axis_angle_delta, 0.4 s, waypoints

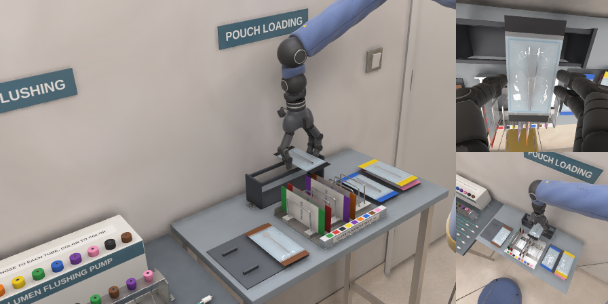R 720 -282 149, -4 -9 -99, -30 -95 10, 81, tips 0 -53 177, 15 50 178, -15 51 178. Base. Camera 21 936 859, 57 -69 -44, -79 -61 -6

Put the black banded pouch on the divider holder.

position: 1.1 -9.2 -0.5; rotation: -0.93 0.04 0.37 1.5; gripper: 6.6; thumb: 0.0 0.3 0.0; index: 0.0 -0.3 0.0; middle: 0.0 -0.2 0.0
base: 0.0 0.0 0.0
